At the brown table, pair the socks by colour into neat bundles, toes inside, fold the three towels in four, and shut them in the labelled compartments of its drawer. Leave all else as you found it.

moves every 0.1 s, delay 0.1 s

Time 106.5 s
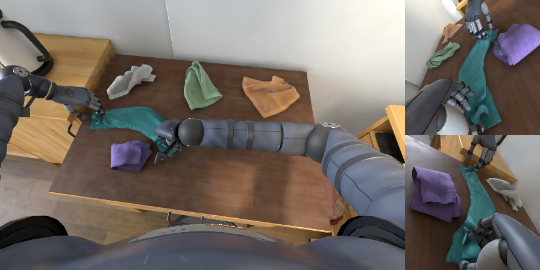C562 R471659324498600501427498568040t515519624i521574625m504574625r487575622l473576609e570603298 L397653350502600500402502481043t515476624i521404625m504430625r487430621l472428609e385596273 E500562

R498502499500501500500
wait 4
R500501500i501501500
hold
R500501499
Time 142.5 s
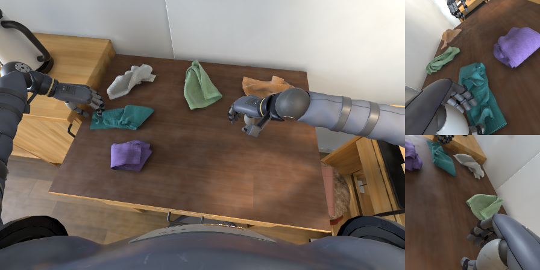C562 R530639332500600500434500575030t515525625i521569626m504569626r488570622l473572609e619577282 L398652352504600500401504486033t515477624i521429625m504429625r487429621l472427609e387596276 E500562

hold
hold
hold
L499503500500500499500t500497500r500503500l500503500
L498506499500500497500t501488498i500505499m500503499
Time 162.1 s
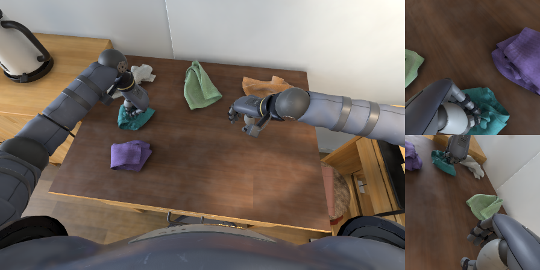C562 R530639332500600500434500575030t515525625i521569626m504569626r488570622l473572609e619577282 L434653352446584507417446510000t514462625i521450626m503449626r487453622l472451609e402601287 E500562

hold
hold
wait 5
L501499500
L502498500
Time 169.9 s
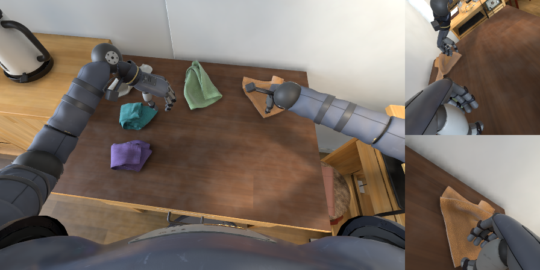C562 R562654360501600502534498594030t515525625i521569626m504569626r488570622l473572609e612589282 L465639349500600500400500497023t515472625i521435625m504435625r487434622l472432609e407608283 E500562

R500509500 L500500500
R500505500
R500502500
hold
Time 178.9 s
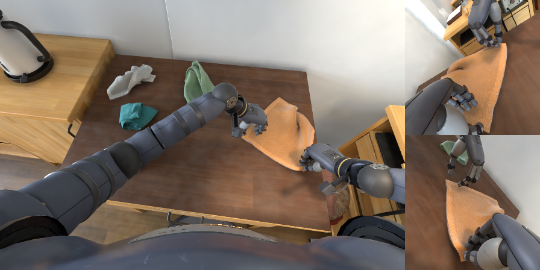C562 R583656303499600505469495595001t515537626i520553626m502552626r488547622l473549609e638555240 L542656333503600500401503489030t515475624i521431625m504431625r487430622l472429609e451612290 E500562

L500510500e497498503
Le498499501
L500501500
hold
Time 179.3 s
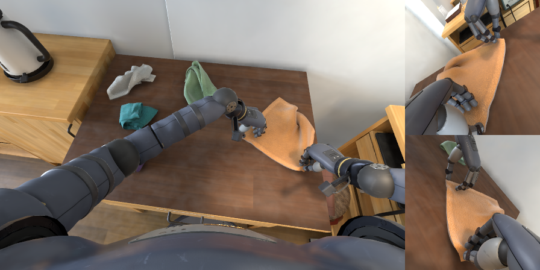C562 R584656303499600505469495595001t515537626i520553626m502552626r488547622l473549609e638555240 L543659333503600500401503489030t515475624i521431625m504431625r487430622l472429609e450611291 E500562

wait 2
L500501500
L500502500
L500503500
L500504500
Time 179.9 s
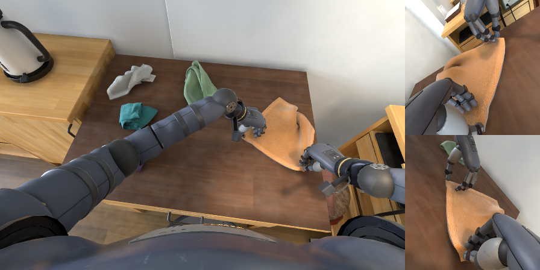C562 R584656303499600505469495595001t515537626i520553626m502552626r488547622l473549609e638555240 L543660333503600500401503489030t515475624i521431625m504431625r487430622l472429609e450611291 E500562

L500504500
L500503500
hold
L500503500t501500501
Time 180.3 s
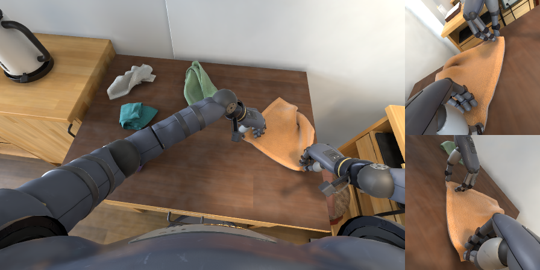C562 R584656303499600505469495595001t515537626i520553626m502552626r488547622l473549609e638555240 L543661333503600500401503489030t515476624i521431625m504431625r487430622l472429609e450612291 E500562

hold
Li501499500
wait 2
Lt500494500i500505500m500504501r500506500l500505500
L501504500m500504500
L502504500t500493500i499505500m500505500r500506500l500505500
L502503500t501493500i500505500m500506500r500506500l500505500
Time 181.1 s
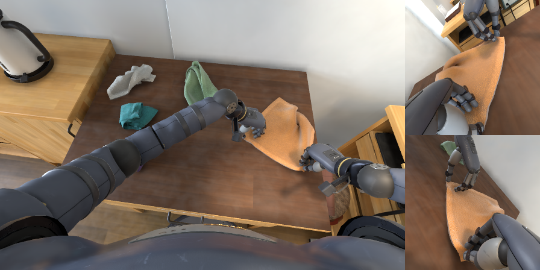C562 R584656303499600505469495595001t515537626i520553626m502552626r488547622l473549609e638555240 L543661333503600500401503489023t514473625i521435625m504434625r487435622l472433609e451611291 E500562

L502504500t501493499i500505500r500506500l500505500
L502504500t501493499i500505500m500505500r500506500l500505500
L502504500t500493500i500506500m500506500r500506500l500505500
L502503501t500495500i500506500m500505500r500506500l500505500
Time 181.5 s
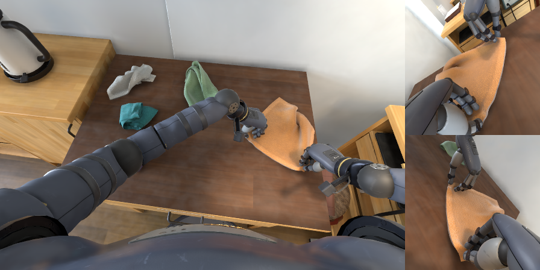C562 R584656303499600505469495595001t515537626i520553626m502552626r488547622l473549609e638555240 L545661333503600500401503489010t515466624i521441626m504440625r487443622l472439609e452611291 E500562

L502504501t500495500i500506500m500506500r500506500l501505500
L503504500t500493500i500506500m500506500r500506500l501505500
L502504500i500506499m500505500r500506499l500505500
L502504500t501492499i500506498m500506499l500505500
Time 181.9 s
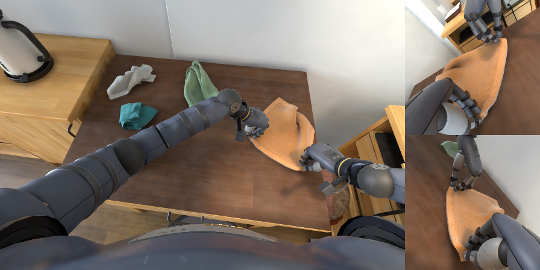C562 R584656303499600505469495595001t515537626i520553626m502552626r488547622l473549609e638555240 L546661334503600500401503489000t514462625i521447626m504447626r487449622l473445609e453611292 E500562

L502504500t501493498i500503499m500502499l500505500
Lt502480492i499509497m500505497
Lt504469485i498514494m501508495
L499504500t505465481i497518491m501510494
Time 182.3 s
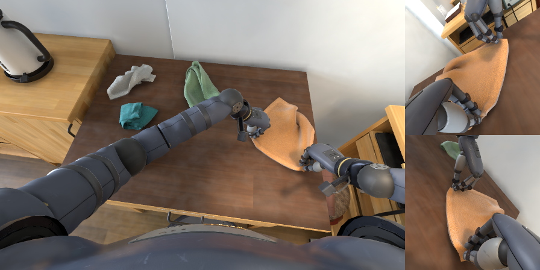C562 R584656303499600505469495595001t515537626i520553626m502552626r488547622l473549609e638555240 L547661334503600500401503489000t515459625i521451625m504449626r487453621l472451609e454611292 E500562

L499504500m501510495
L499504500
Lt506470484
hold
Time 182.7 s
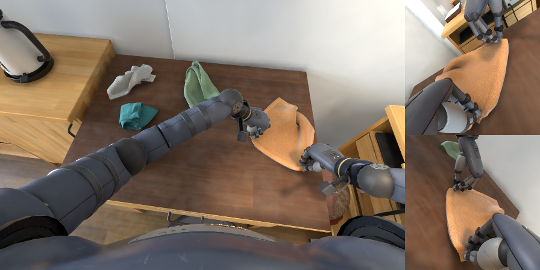C562 R584656303499600505469495595001t515537626i520553626m502552626r488547622l473549609e638555240 L547661334503600500401503489000t513453623i522452625m504450625r487453621l472451609e454611292 E500562

hold
L499502500
L499500500e496497504
L499496500e494494507
L499493500e494494507
L499492500e495494507
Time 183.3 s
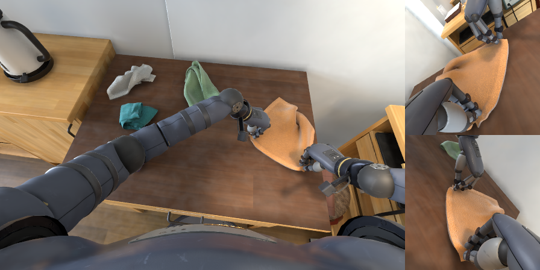C562 R584656303499600505469495595001t515537626i520553626m502552626r488547622l473549609e638554240 L547660333503600500401503489000t513452623i522452625m504450625r487453621l472451609e453609293 E500562

L500492500e496494507
L500494500e496494506
L500496500e496495505
Lt503493498i498504498m501503499r500496500l500496500e498497503
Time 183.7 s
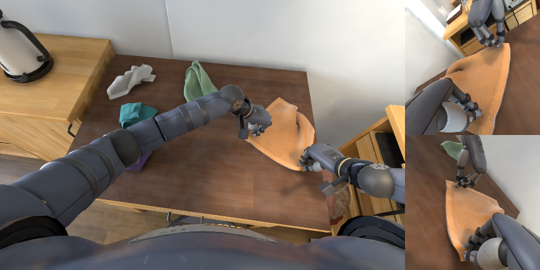C562 R584656303499600505469495595001t515537626i520553626m502552626r488547622l473549609e638554240 L547657334503600500401503489000t513451622i522452625m504450625r487453621l472451609e451607296 E500562

hold
Lt503494498
Lt502496498i499505499m500502499
Lt501499498i500503499m499501499
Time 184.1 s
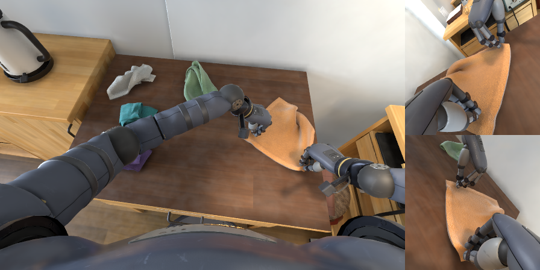C562 R584656303499600505469495595001t515537626i520553626m502552626r488547622l473549609e638554240 L547656333503600500401503489000t513453624i522449626m504449626r487450621l472448609e451606297 E500562

Lt501502500i500501500m499500500
Lt501501500
L499500500t501506501i501496501m500495501r500495501l499495501
L498500499t500517501i501485502m499484502r500485501l499485501
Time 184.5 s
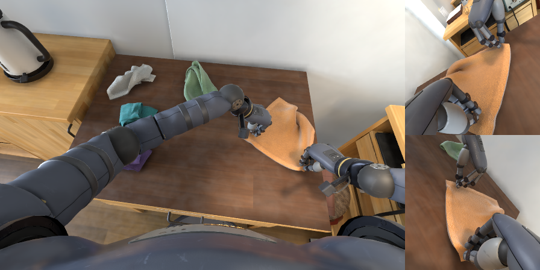C562 R584656303499600505469495595001t515537626i520553626m502552626r488547622l473549609e638554240 L547656333503600500401503489000t513455623i522448626m503449626r487449621l472447609e451606297 E500562

L498500499t501526501i501478501m499480502r500481501l500477500
L498500498501500500500t500522500i500478500m501480500r500481500
L497500498i499486498m501488498
L497500498t501505500i499493498r500493499l501495499
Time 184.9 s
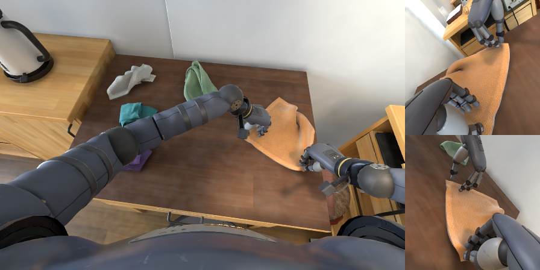C562 R584656303499600505469495595001t515537626i520553626m502552626r488547622l473549609e638554240 L546657333503600500401503489034t514479624i523430628m502429628r487430622l472426610e450606297 E500562

L497501499500499501500
L498502499
L499503500t501499500i499501499m501500499
L500503500m501501500
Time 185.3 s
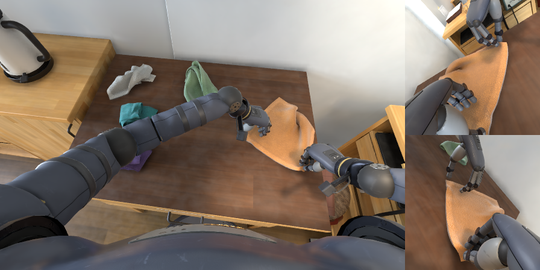C562 R584656303499600505469495595001t515537626i520553626m502552626r488547622l473549609e638554240 L545657332502600501401502488046t515484624i522423626m503423626r487423621l473421609e449607296 E500562

L500503500t500499500
L500504500
L500504500
hold
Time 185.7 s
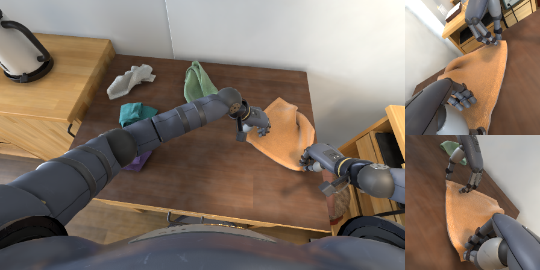C562 R584656303499600505469495595001t515537626i520553626m502552626r488547622l473549609e638554240 L545659333502600501401502488044t515483624i521424625m504424626r487423621l473421609e449607296 E500562

L500502499
hold
hold
hold
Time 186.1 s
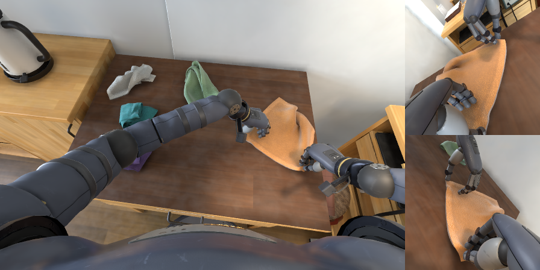C562 R584656303499600505469495595001t515537626i520553626m502552626r488547622l473549609e638554240 L545659332502600501401502488043t515483624i521424625m504424626r487423621l473421609e449607296 E500562

hold
L500501500
L500502500
L500502500
L500502500
L500502500
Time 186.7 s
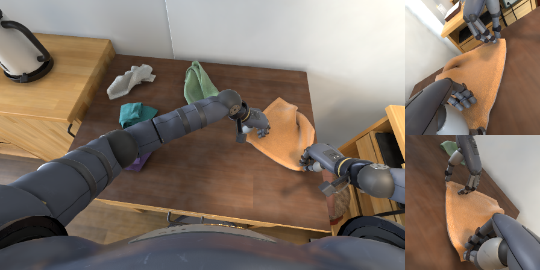C562 R584656303499600505469495595001t515537626i520553626m502552626r488547622l473549609e638554240 L545660333502600501401502488043t515483624i521424625m504424626r487423621l473421609e449608296 E500562

L499502500
L499502500
hold
L500502500
Lm500499499
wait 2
Lt500495500i500504500m500504500r500505500l500506500
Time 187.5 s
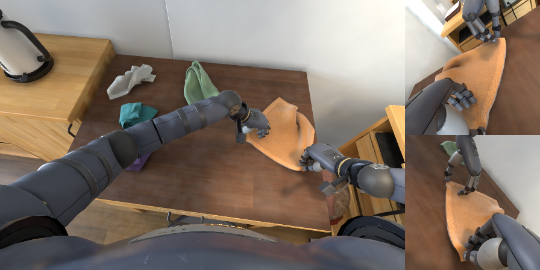C562 R584656303499600505469495595001t515537626i520553626m502552626r488547622l473549609e638555240 L545661333502600501401502488044t515483624i521424625m504423625r487423621l473421609e450608296 E500562

L501502500
L503502500m500504501r500505500l500506500
L503502501t500496500i500504500m500504500r500505500l500505500
L503503501t500496500m500504500r500505500l500505500
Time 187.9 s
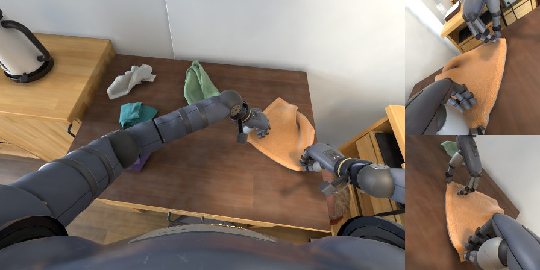C562 R584656303499600505469495595001t515537626i520553626m502552626r488547622l473549609e638555240 L546661333502600501401502488037t515480624i521428625m504428625r487428621l473428609e451608296 E500562

L504503500t500495500i500503500m500505500r500505500l500505500
L503503500i500503501r500505500l500505500
L503503501t501494500i500503501m500504501r500505500l500505500
L503503501t501494500i500504500m500504500r500505500l500505500
